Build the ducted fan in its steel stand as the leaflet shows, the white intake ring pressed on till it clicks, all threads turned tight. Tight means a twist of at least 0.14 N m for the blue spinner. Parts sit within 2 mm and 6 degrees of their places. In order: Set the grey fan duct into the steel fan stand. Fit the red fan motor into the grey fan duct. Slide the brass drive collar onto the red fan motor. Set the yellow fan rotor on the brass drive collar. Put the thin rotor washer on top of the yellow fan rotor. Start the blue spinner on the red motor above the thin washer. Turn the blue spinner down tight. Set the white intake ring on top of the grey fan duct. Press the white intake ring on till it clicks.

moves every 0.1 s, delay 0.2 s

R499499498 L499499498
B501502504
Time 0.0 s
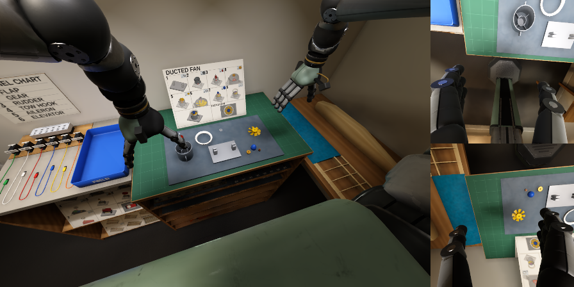C552 R577596377499600500404499471126t500425645i523574647m500574647r477574647e603505308 L459591315501600500596499529126t500576645i523426647m500426647r477426647e397502274

B504506516
R498498499 L498500499 B508513531
B511519545
B513524556
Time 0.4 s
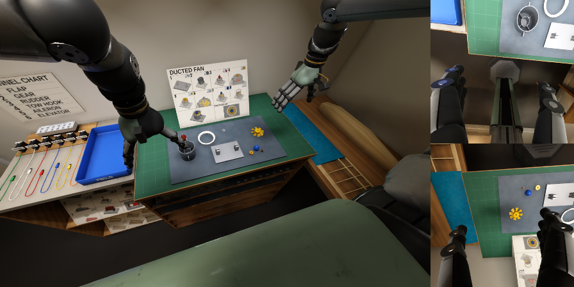C552 R576596377498600500404498472126t500425645i523574647m500574647r477574647e600505308 L458590315500600500596500529126t500576645i523426647m500426647r477426647e394502274

B515528565
B516530569
B516530570
B515527565
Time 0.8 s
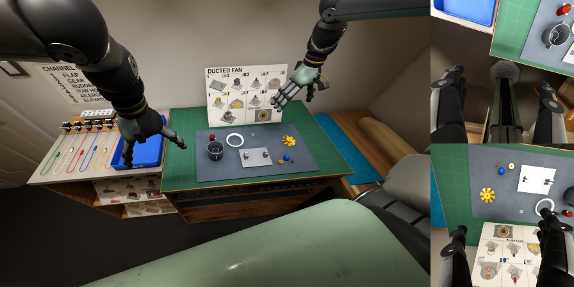C552 R576596376499600500404499471126t500425645i523574647m500574647r477574647e602505307 L458591315501600500596499529126t500576645i523426647m500426647r477426647e396502273

B514524559
B511520549
B508515536
B505509522
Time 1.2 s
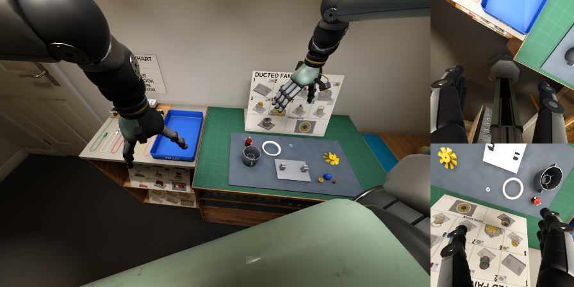C552 R577595376499600500404499471126t500425645i523574647m500574647r477574647e604505307 L459591314501600500596499529126t500576645i523426647m500426647r477426647e398502274

hold
hold
hold
hold
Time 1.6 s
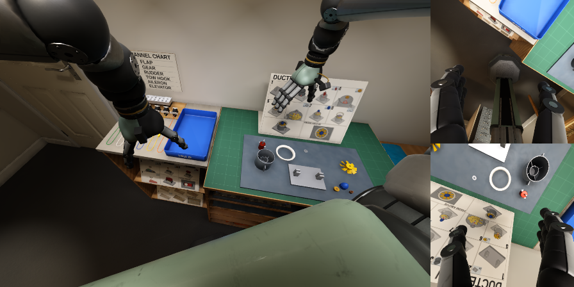C552 R577595376499600500404499472126t500425645i523574647m500574647r477574647e603505307 L459591315501600500596499529126t500576645i523426647m500426647r477426647e397502274

hold
hold
hold
hold
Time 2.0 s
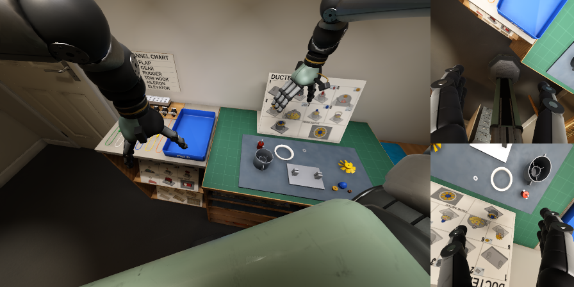C552 R577596377499600500404499471126t500425645i523574647m500574647r477574647e603505307 L459591315501600500596499529126t500576645i523426647m500426647r477426647e397502274

hold
R496498493500501500500t500502500i500498500m500498500r500498500
R490499486500502500500t500506500i500494500m500494500r500494500
R481510475500506500500t500509500i500491500m500491500r500491500
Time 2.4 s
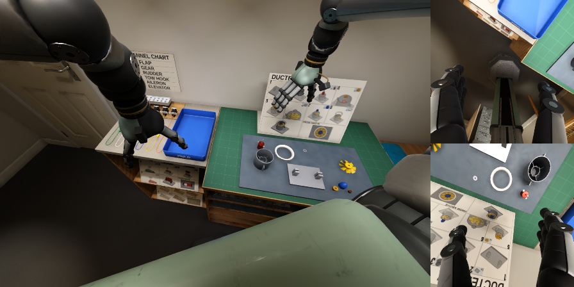C552 R576596376499600500404499472126t500425645i523573647m500573647r477573647e603505307 L459591315500600500596500529126t500576645i523426647m500426647r477426647e397502274

R474523465500511500500t500511500i500490500m500490500r500490500
R472531460500514500500t500510500i500489500m500489500r500489500
R472534459500516500500t500508500i500489500m500489500r500489500
R472536460500517500500t500506499i500489499m500489499r500489499
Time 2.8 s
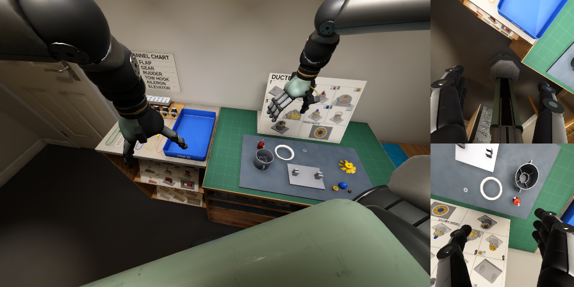C552 R567604363499600500401499486108t500436646i523561647m500561647r477561647e609509305 L459591315501600500596499529126t500576645i523426647m500426647r477426647e397502274

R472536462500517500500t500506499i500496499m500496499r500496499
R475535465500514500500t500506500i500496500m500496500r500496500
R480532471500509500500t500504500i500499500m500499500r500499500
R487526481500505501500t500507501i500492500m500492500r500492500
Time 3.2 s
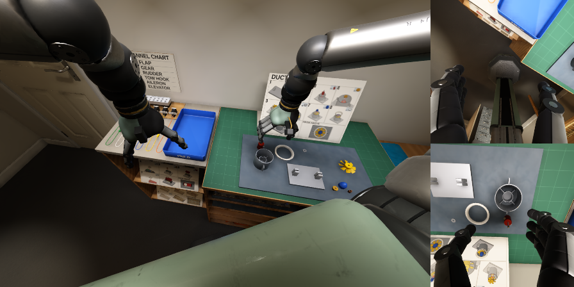C552 R555621347500600500400500510092t500443645i523552646m500552646r477552646e609514309 L459591315500600500596499529126t500576645i523426647m500426647r477426647e397502274

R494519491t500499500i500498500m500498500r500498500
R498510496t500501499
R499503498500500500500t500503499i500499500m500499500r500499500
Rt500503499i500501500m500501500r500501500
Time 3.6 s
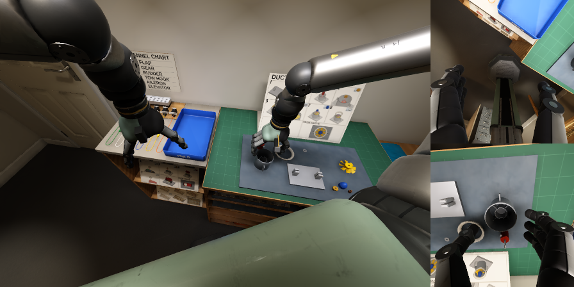C552 R552630342500600500401500514086t500445646i523549647m500549647r477549647e608518313 L459591315500600500596499529126t500576645i523426647m500426647r477426647e397502274

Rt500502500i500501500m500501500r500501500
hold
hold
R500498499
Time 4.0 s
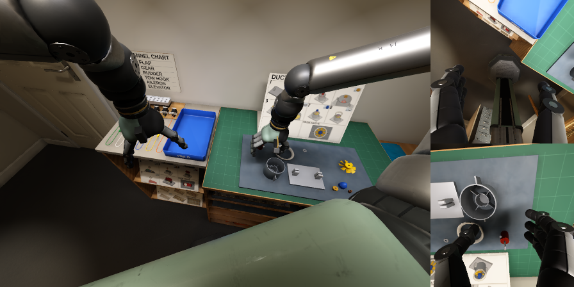C552 R552630342500600500401500514084t500448645i523549647m500549647r477549647e608518313 L459591315501600500596499529126t500576645i523426647m500426647r477426647e397502274

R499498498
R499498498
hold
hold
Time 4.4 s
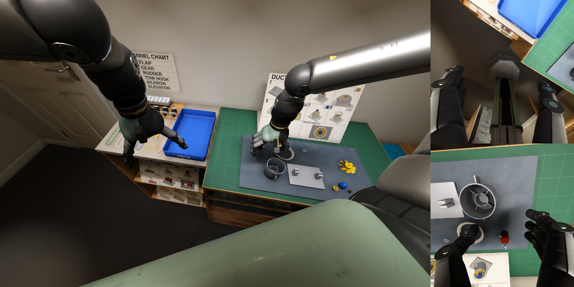C552 R552629342500600500401500514084t500448645i523549647m500549647r477549647e608517313 L459591315501600500596499529126t500576645i523426647m500426647r477426647e397502274

hold
R504493494
R510489487
R519494476
R526504468
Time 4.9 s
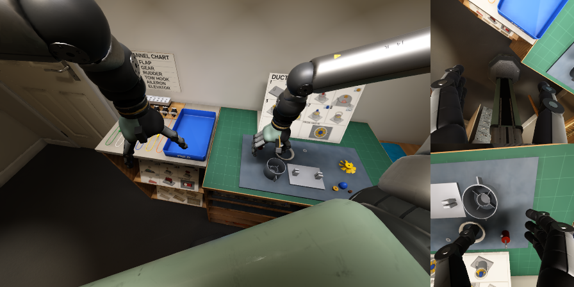C552 R554627339500600500401500514084t500448645i523549647m500549647r477549647e611517310 L459591315501600500596499529126t500576645i523426647m500426647r477426647e397502274

R520512475
R510515487500500500500e512517496
R503510495
hold
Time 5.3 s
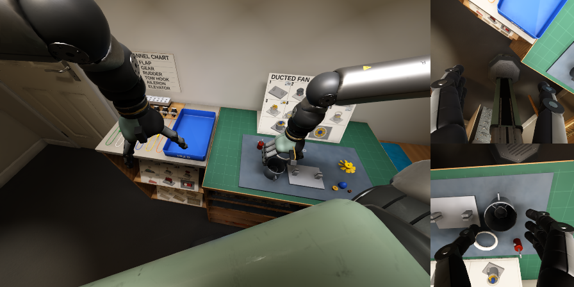C552 R562631330499600500401499514084t500448645i523549647m500549647r477549647e621525303 L459591315500600500596499529126t500576645i523426647m500426647r477426647e396502275

hold
hold
hold
hold
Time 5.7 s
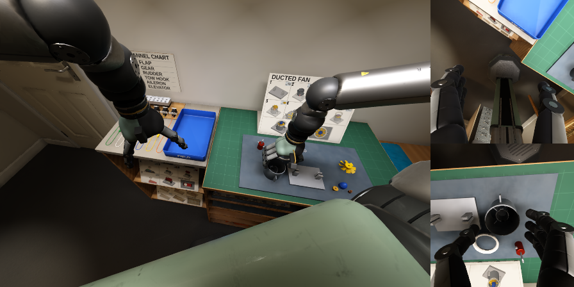C552 R562632330500600500401500514084t500448645i523549647m500549647r477549647e622526303 L459591315501600500596499529126t500576645i523426647m500426647r477426647e397502274

R499506500
R499513500
R499516499
R499517498
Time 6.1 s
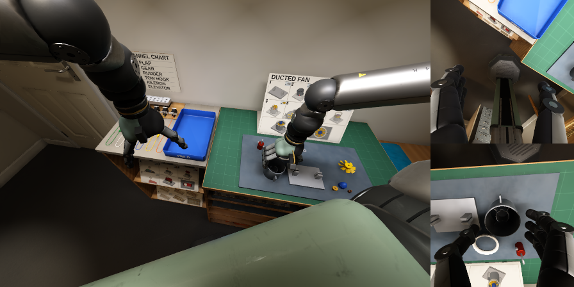C552 R562635330500600500401500514084t500448645i523549647m500549647r477549647e621527304 L459591315500600500596499529126t500576645i523426647m500426647r477426647e397502274

R500514498
R500508499
R500503499
hold
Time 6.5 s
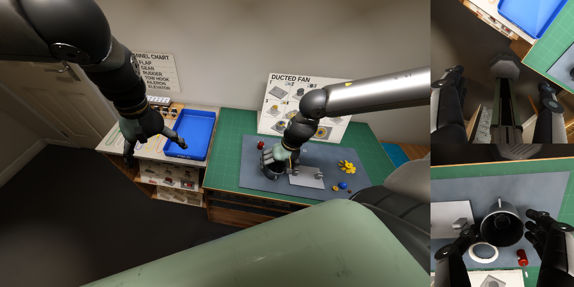C552 R562642330500600500401500515084t500448645i523549647m500549647r477549647e619529307 L459591315500600500596499529126t500576645i523426647m500426647r477426647e397502274

hold
Rt500502500i500498500m500498500r500498500
Rt500506500i500495500m500495500r500495500
R499499499t500509500i500491500m500491500r500491500
Rt500511500i500489500m500489500r500489500
Rt500509500i500495500m500495500r500495500
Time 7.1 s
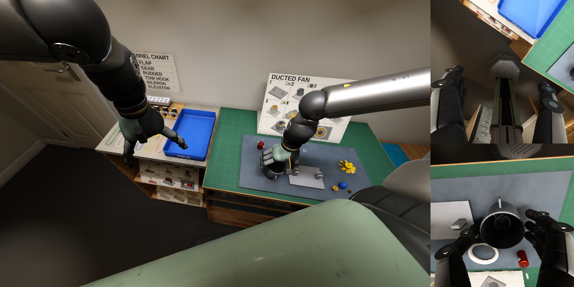C552 R562642330499600500401499514078t500451645i523547647m500547647r477547647e619529307 L459591315501600500596499529126t500576645i523426647m500426647r477426647e397502274

Rt500495500i500495500m500501500r500495500
Rt500501500i500499500m500496500r500499500
Rt500508500i500496500m500492500r500495500
Rt500516498i500493499m500490499r500493499
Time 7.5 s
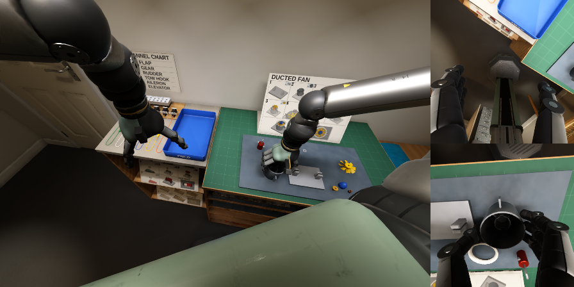C552 R562642330499600500401499514073t500454645i523539647m500545647r477539647e619529307 L459591315501600500596499529126t500576645i523426647m500426647r477426647e397502274

Ri500494499
Rt500517498i500492499m500486499r500490499
Rt500517498i500492499m500485499
hold
R499497498
R500490498500498500500
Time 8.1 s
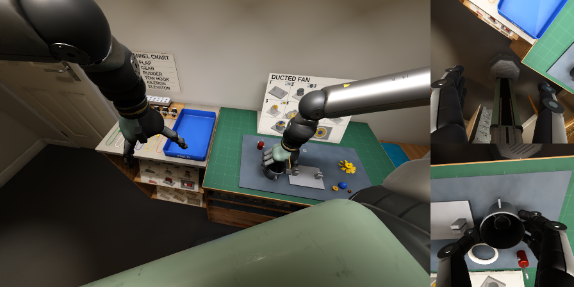C552 R562642330499600500401499514069t500456645i523536646m500543647r477537647e619529307 L459591315501600500596499529126t500576645i523426647m500426647r477426647e397502274

R502481499500495500500
R510473498500483500500
R518470496500471500500
R524475495500464500500
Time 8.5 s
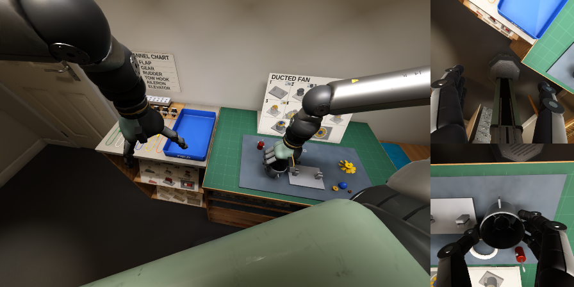C552 R564635330499600500400499502069t500456645i523536646m500543647r477537647e623528302 L459591315501600500596499529126t500576645i523426647m500426647r477426647e397502274

R527482495500463499500e524528471
R524488496500466499500e519530477
R520492496500471499500e510511482
R518494496500474499500e502480483
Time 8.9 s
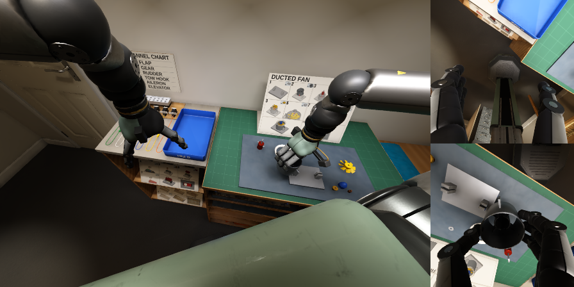C552 R574626328498600500413499451069t500456645i523536646m500543647r477537647e633539289 L459590315501600500596499529126t500576645i523426647m500426647r477426647e397502275

R522494495500470499500e495454479
R529494494500464499500e493451474
R532496493500463500500e495466474
R532501494501467500500
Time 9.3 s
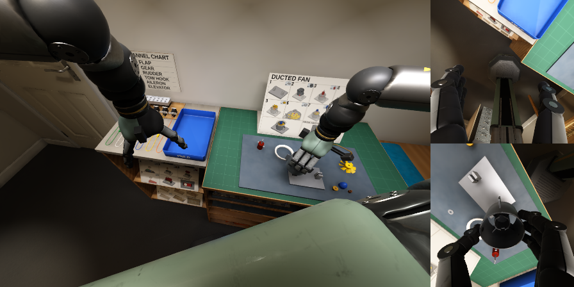C552 R584624327500600500445499417069t500456645i523536646m500543647r477537647e633524279 L459591315501600500596499529126t500576645i523426647m500426647r477426647e397502274

R527509495501476500500
R518517497500485499500
R509518498500492499500
R502515498
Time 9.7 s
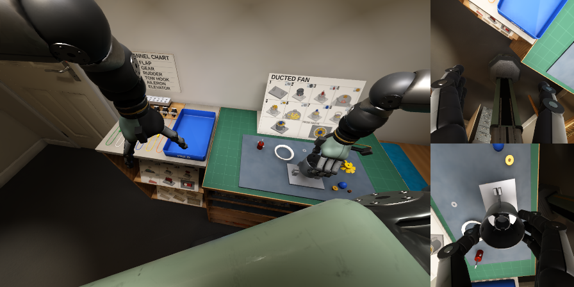C552 R596629326499600500479500402069t500456645i523536646m500543647r477537647e632519273 L459591315500600500596499529126t500576645i523426647m500426647r477426647e396502275

R499508498
R499502498
L499499498
hold
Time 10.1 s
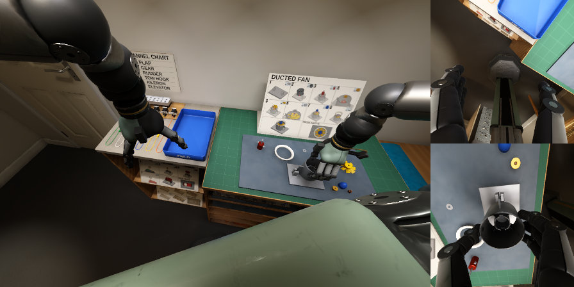C552 R596633325500600500482500402069t500456645i523536646m500543647r477537647e633521274 L459591315501600500596499529126t500576645i523426647m500426647r477426647e397502274

R499499499
R499500499
R499502499500500501500
R500503500
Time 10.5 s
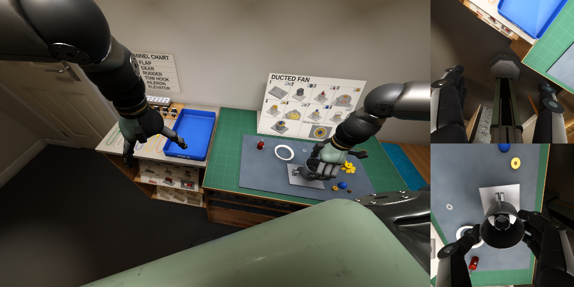C552 R596633325500600500482500402069t500456645i523536646m500543647r477537647e633522274 L458591315501600500596499529126t500576645i523426647m500426647r477426647e397502274

R500504500
R499505499
R499505498
R499504498
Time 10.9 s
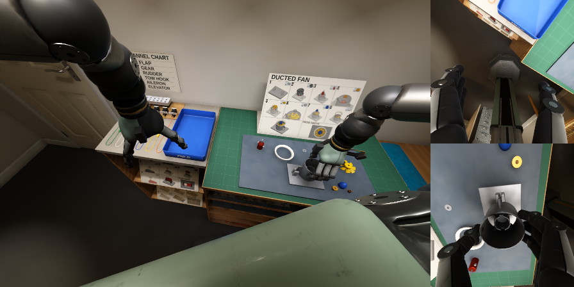C552 R596636326499600500482500402069t500456645i523536646m500543647r477537647e633523275 L458591315501600500596499529126t500576645i523426647m500426647r477426647e396502274

R499504498
R500504499
R500505499
R499504498
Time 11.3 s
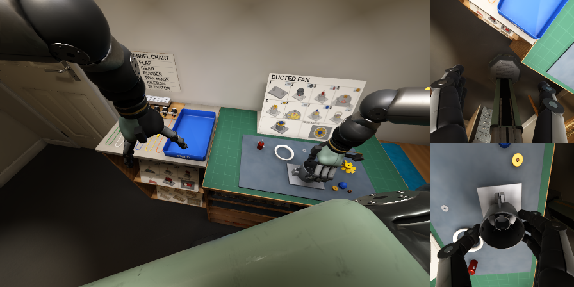C552 R596638326499600500482500402069t500456645i523536646m500543647r477537647e633524276 L458591315501600500596499529126t500576645i523426647m500426647r477426647e397502274

R499503498
hold
hold
hold
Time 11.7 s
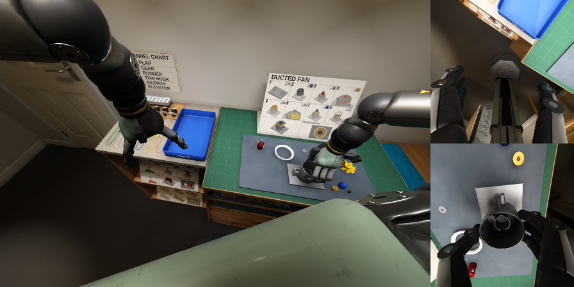C552 R596640326499600500482500402069t500456645i523535646m500543647r477537647e634526276 L458591315501600500596499529126t500576645i523426647m500426647r477426647e397502274

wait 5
Rt500515499i500497500m500488499r500495500
Rt500504503i500510502m500498502r500506501
Rt500488504i500540498m500509503r500539498
Rt500473501i500556490m500525501r500556489
Rt500473499i500554482m500528499r500548487
Rt500480497i500528487r500529487
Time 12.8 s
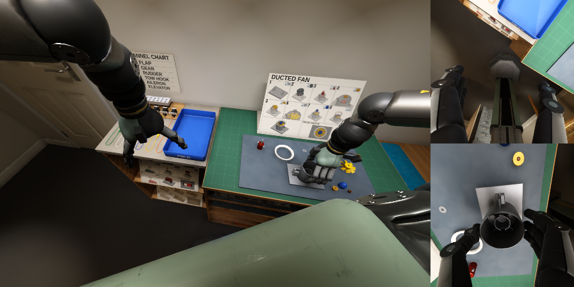C552 R596640325499600500482500402088t500447648i523568647m500552650r477568647e634526276 L458591315501600500596499529126t500576645i523426647m500426647r477426647e397502274

Ri500513491m500511498r500516489
Rt500494498i500508494r500510492
Rt500495498r500505495
R499497499t500500499m500497500
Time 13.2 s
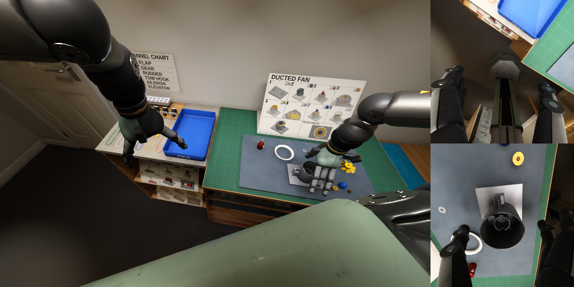C552 R596640325499600500482500402126t500428646i523599632m500574647r477599633e634526276 L458591315501600500596499529126t500576645i523426647m500426647r477426647e397502274

R499494499t500505499m500493499
R499489500500501500500t500509500m500490500
R498484500500502500500t500511499m500490499
R496480502499503500500t500510500m500490500
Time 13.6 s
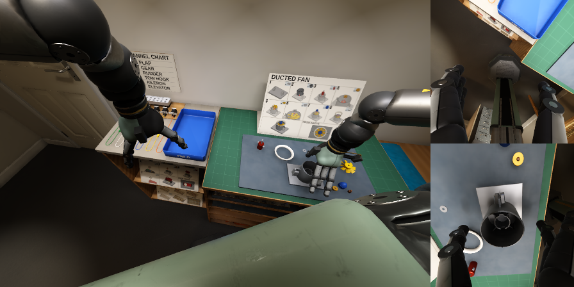C552 R596637326499600500481500402118t500431645i523603629m500567647r477598633e633524275 L458591315500600500596499529126t500576645i523426647m500426647r477426647e396502274

R492476506499505500500t500508500m500489500
R487476510500506500500t500506500m500489500
R482480514500507501500t500505500m500489500
R479484518499509501500t500506500m500489499e495504523
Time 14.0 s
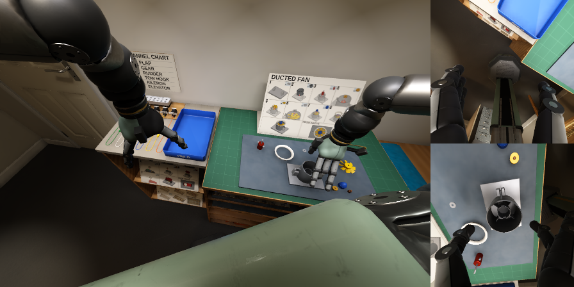C552 R593628329499600500474499403096t500441645i523603629m500554647r477598633e633523276 L458591315501600500596499529126t500576645i523426647m500426647r477426647e397502275

R477490520499510501500t500507499m500489494e491501529
R476494520499510500500t500508500m500489490e490502530
R476496520499510501500t500509499m500489486e487500530
R476498520500510501500t500509497m500490489
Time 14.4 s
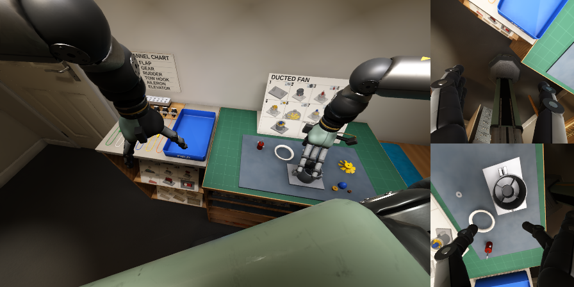C552 R584623337498600498461497408074t500448645i523603629m500540642r477598633e630524286 L458591315500600500596500529126t500576645i523426647m500426647r477426647e397502274

R476500520500510501500t500509494m500490493
R476502520500510501500t500509491m500490497
R476503520499510501500t500509488m500490499
R476504520499510501500t500510489m500490500
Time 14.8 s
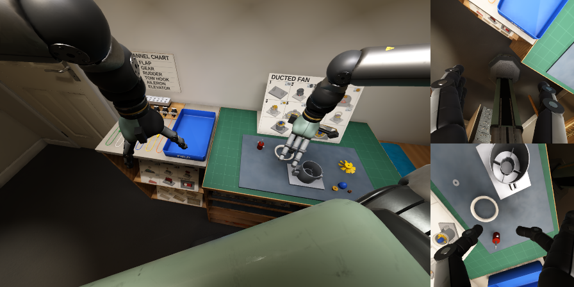C552 R573624346496600497447496415051t500459640i523603629m500527631r477598633e621520299 L459591315500600500596500529126t500576645i523426647m500426647r477426647e397502274

R476506520500510501500t500510492m500495500
R477507519500509501500t500508496m500495500
R478508519500507501500t500507499
R479508518500506501500t500506500m500498500
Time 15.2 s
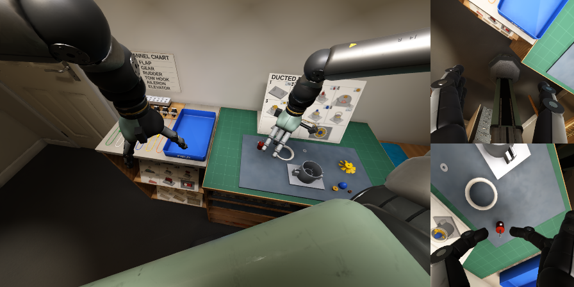C552 R563627355495600496435494424031t500470629i523603629m500519631r477598633e611517310 L459591315500600500596499529126t500576645i523426647m500426647r477426647e397502274

R482509514500505500500t500507501
R486509511500504500500
R490509508t500505500
R494509504t500504500
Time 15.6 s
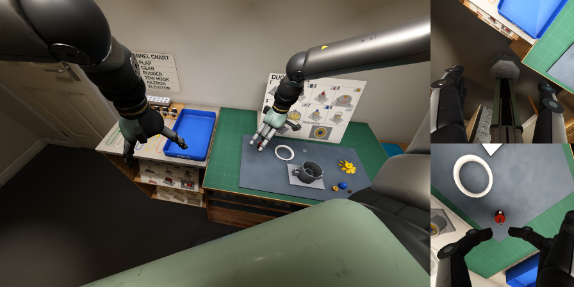C552 R555631363495600495429493430023t500477629i523603629m500517631r477598633e602518318 L459591315500600500596499529126t500576645i523426647m500426647r477426647e397502274

R497508501t500501499i500499501m500496499r500504496
R499505500i500499500m500499500
Rt500501499m500499499
Rt500502500m500502500r500505496
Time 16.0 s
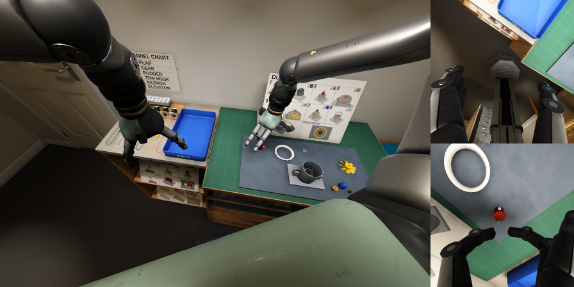C552 R554635364494600495429493430018t500480629i523603629m500515630r477598633e600520321 L459591315500600500596499529126t500576645i523426647m500426647r477426647e397502274

Ri500504496
Ri500504496r500503498
Ri500504496r500503497
R500500498i500504496
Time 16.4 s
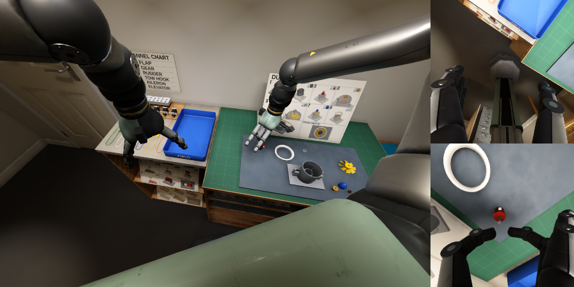C552 R554635364494600496429493430018t500481629i523599632m500517630r477601631e600520321 L459591315501600500596499529126t500576645i523426647m500426647r477426647e397502274

R500507497i500504496
R501514496i500504496
R501515497
R500512498
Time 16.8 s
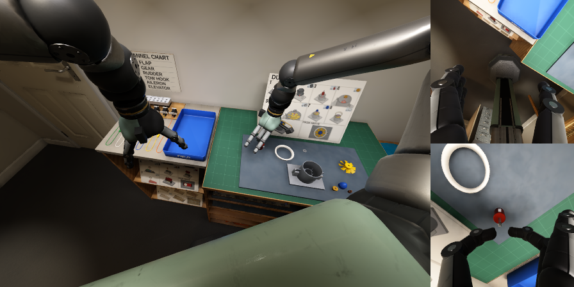C552 R554638364494600495429493430018t500481629i523599633m500517630r477603629e600522322 L459591315501600500596499529126t500576645i523426647m500426647r477426647e397502274

R499506499
R499501499i500504496
hold
Rt500501500m500499500
